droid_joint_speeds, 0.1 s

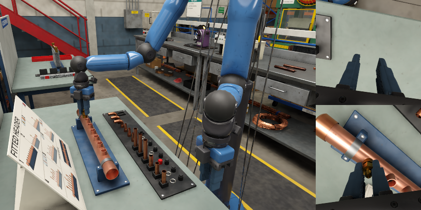R joints -4 26 65 0 -91 -51, 590 -176 107, 0 0 -100, -82 57 0, 18. L joints 45 -2 107 0 -104 -40, 320 457 128, 0 0 -100, -9 100 0, 32. Torso joints 839. Base. Camera 647 860 555, -36 -85 -38, -93 38 2

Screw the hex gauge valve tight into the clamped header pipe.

[0.00, 0.00, 0.00, -0.01, 0.00, 2.18, 1.00, 0.00, 0.00, 0.00, 0.00, 0.00, 0.00, 0.66, 0.000, 0.000, 0.000, 0.00]
